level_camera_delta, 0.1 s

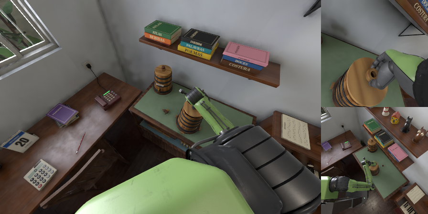R 233 606 403, 0 100 0, 78 0 63, 31, tips 12 21 124, 26 67 125, 7 67 125, -10 43 56. Base. Camera 1663, 0 84 54, 100 0 0

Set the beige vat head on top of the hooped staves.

R500504500501498501485t506541483i495477491m498481492r500500500
